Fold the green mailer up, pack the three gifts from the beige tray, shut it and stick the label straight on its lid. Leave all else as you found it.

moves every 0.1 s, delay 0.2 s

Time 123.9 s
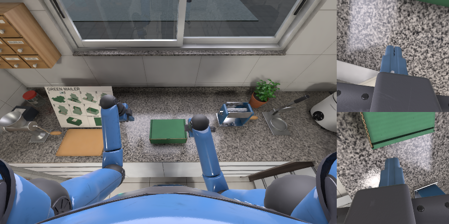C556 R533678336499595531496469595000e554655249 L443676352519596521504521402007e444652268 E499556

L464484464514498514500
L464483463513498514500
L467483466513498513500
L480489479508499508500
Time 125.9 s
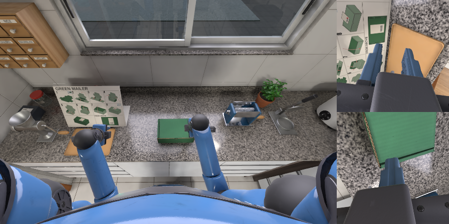C556 R533678336499595530496469595000e554655248 L418664327487584553496553415034e452655232 E499556

B497542500
B497545500
B497548499
B496550499
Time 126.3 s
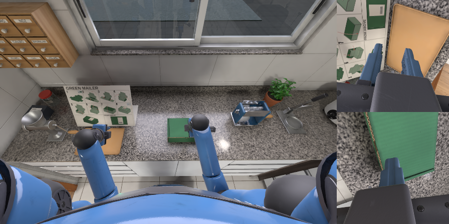C556 R533678336499595530496469595000e554655248 L418664327487584553496553415034e451655232 E499556

B496551500
B497553500
B497555500
B496556499
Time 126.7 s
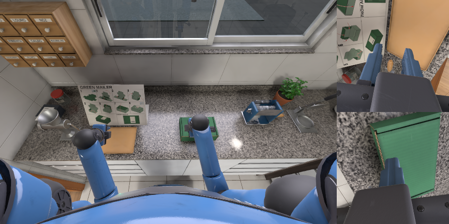C556 R533678336499595530496469595000e551655248 L418664327487584553496553415034e449655232 E499556

B496556499
B496557500
B496557500
B496557499
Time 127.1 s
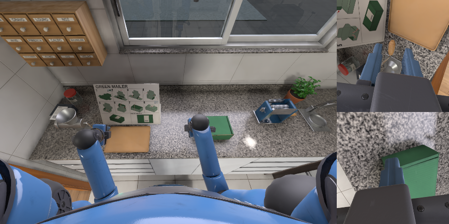C556 R533678336499595530496469595000e554655248 L418664327487584553496553415034e452655232 E499556

B496556499
B496555500
R500500500 B497554500
B497552500
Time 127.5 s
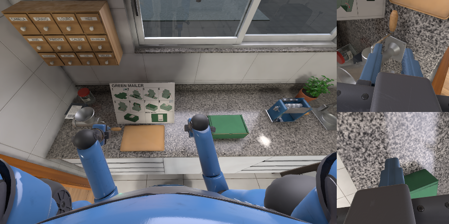C556 R533678336499595531496469595000e554655248 L418664327487584553496553415034e452655232 E499556

B497550500
B497548499
B497546499
B497543500
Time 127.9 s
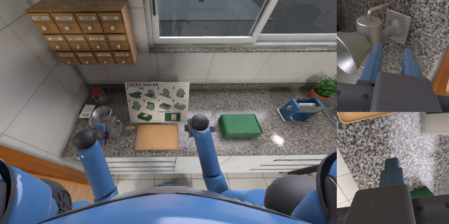C556 R533678336499595531496469595000e552655248 L418664327487584553496553415034e449655232 E499556

B497540500
B497537500
B498534500
B498530499
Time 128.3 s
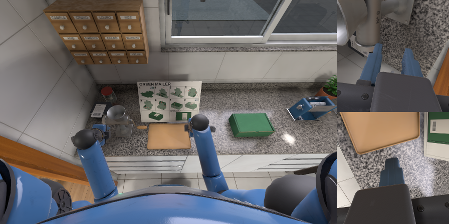C556 R534678336499595531496469595000e555655248 L418664327487584553496553415034e452655232 E499556

B498526499
B498522500
B499518500
B499514500
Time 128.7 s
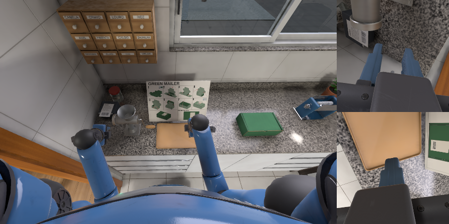C556 R534678336499595531496469595000e555655248 L418664327487584553496553415034e453655232 E499556

B500509500
B500505500
hold
hold
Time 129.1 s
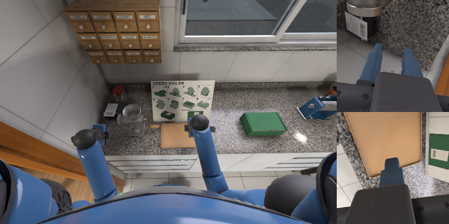C556 R534678336499595531496469595000e555655248 L418664327487584553496553415034e452655232 E499556

hold
hold
hold
L491510515506500500500
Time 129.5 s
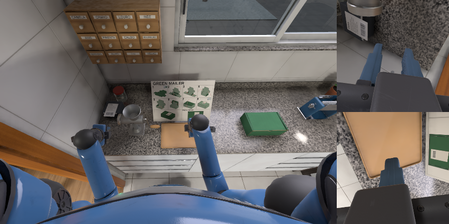C556 R533678336499595531496469595000e554655248 L418664327487584553496553415034e452655232 E499556

L484520530511500499500
L483523535513500499500
L483522535514499500500
L482522534514499500500
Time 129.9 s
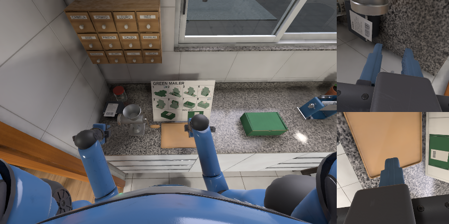C556 R533678336499595531496469595000e554655249 L415668333488580559496559420034e452655233 E499556

L482522534514500499500
L483522534514500499500
L484522533512499500500
L487523534509499500500
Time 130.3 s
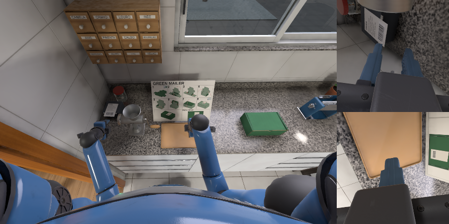C556 R533678336499595531496469595000e554655248 L407679349488566574497574433034e451655236 E499556

L491523532505500500500
L496514520
hold
hold
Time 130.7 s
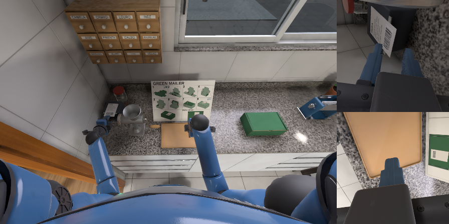C556 R533678336499595531496469595000e554655248 L401689364488556582498583444034e446655245 E499556

hold
L500500499
L500501501502500500500
L501502506510501500500
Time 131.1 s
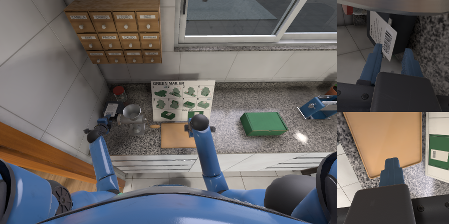C556 R533678336499595531496469595000e554655248 L401690365488555582498583444034e445655246 E499556

L502503510518501499500
L500504512518500499500
L498504515514500499500
L497505517508500500500
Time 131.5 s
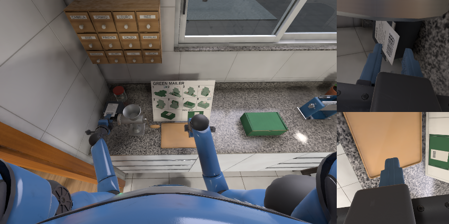C556 R533678336499595530496469595000e554655248 L401691368489543590498590457034e446655245 E499556

L498506517503500500466
L499504512
hold
hold
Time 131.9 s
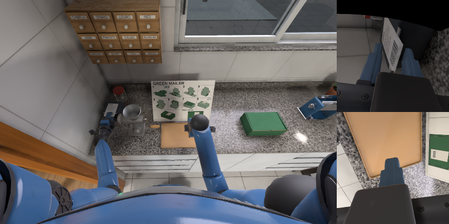C556 R533678336499595531496469595000e554655248 L400693375489530595498595469034e443655251 E499556

hold
hold
hold
hold
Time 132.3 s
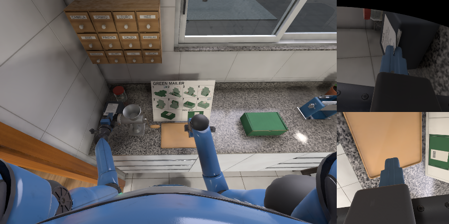C556 R533678336499595531496469595000e554655248 L400694376489530595498595469000e442655252 E499556

L501493502498500500500
L501485504496500500500
L501480506495500501500
L501478507495500501500
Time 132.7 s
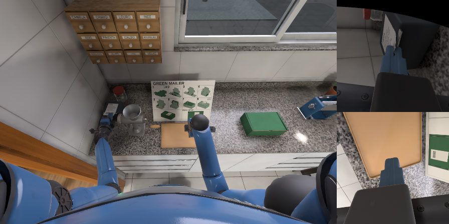C556 R533678336499595530496469595000e554655248 L400693376489532594499595468000e443655252 E499556

L501472507493500500500
L500466506490500500500
L499462504489500501500
L500460503489500501500
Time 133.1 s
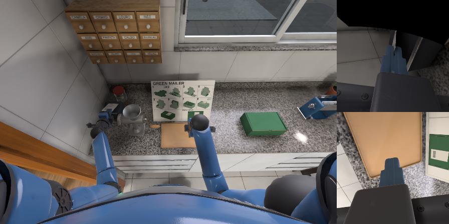C556 R533678336499595531496469595000e554655248 L401683379489540591498591460000e442655254 E499556

L504455501491500500500
L507451498494500500500
L510447495
L513445493500500500500
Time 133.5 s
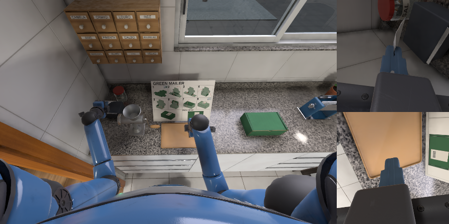C556 R533678336499595531496469595000e554655248 L401664380488554584497584446000e440653260 E499556

L517446492502500500500
L524449491
L536459491501501499500
L546472491
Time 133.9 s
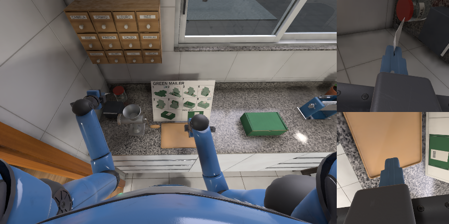C556 R533678336499595530496469595000e554655248 L406640377487555583498583445000e438652266 E499556

L554483491
L558491491
L558496491
L557498490
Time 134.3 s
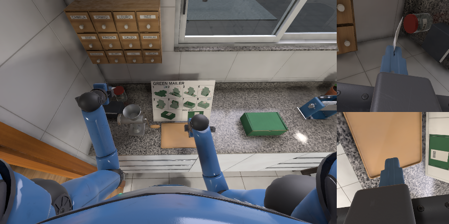C556 R533678336499595530496469595000e554655248 L426627373488554583498584445000e443652268 E499556

L556501488500500500500
L555507487499499500500
L554512486498499500500
L552516484498498500500
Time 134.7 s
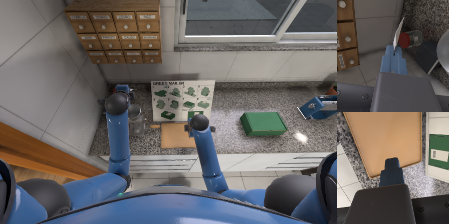C556 R533678336499595531496469595000e554655248 L451626368487554583498584445000e451653265 E499556

L550521482498498500500
L549524481497498500500
L548525481497497500500
L545522483498497499500
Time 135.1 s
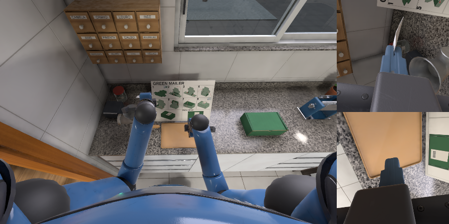C556 R533678336499595530496469595000e554655248 L475633361484556581500582443000e456653260 E499556

L528513490
L509504497499500500500
hold
L498500500
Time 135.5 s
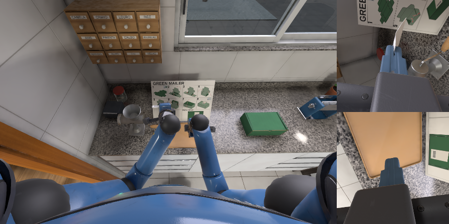C556 R533678336499595531496469595000e554655248 L493642354481558579502581441000e460653258 E499556

hold
hold
B500499500
B500496500
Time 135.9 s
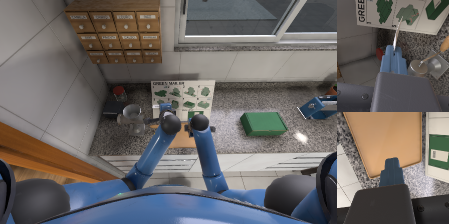C556 R533678336499595531496469595000e554655248 L493642354481559579502580440000e461653258 E499556

B500492500
B500487500
B500483500
B500479500
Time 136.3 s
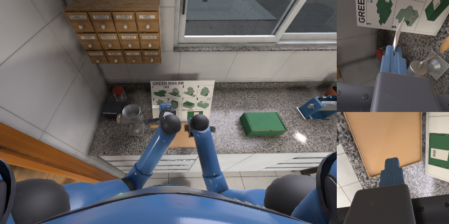C556 R534678336499595531496469595000e555655248 L493642354482559579502580440000e462653258 E499556

B500474499
B500470499
B500467500
B500464500
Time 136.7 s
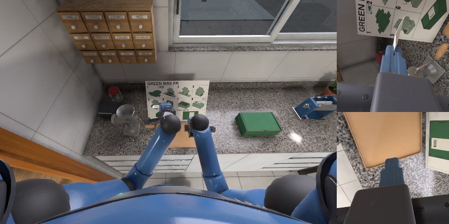C556 R534678336499595531496469595000e555655248 L493642354482559579502580440000e461653258 E499556

B500460500
B500457500
B500455499
B500452499
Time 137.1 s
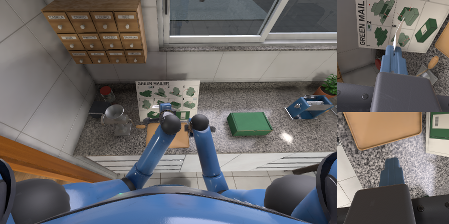C556 R534678336499595531496469595000e555655248 L493642354482559579502580440000e461653258 E499556

B500449499
B500447500
B500445500
B500443499
